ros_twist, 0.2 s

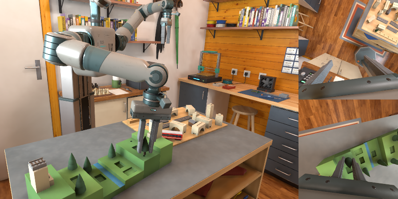R 612 -556 99, -10 -6 -99, -81 -57 11, 28. L 388 401 435, 0 0 -100, 0 -100 0, 128. Base. Camera 835 -1153 470, -32 90 -29, 94 35 4

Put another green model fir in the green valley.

right_twist: {linear: {x: 0.001, y: 0.000, z: -0.021}, angular: {x: -0.01, y: 0.02, z: 0.00}}
right_gripper: {position: 0.001}
left_twist: {linear: {x: 0.000, y: 0.000, z: 0.000}, angular: {x: 0.00, y: 0.00, z: 0.00}}
left_gripper: {position: 0.128}
cmd_vel: {linear: {x: 0.000, y: 0.000}, angular: {z: 0.00}}
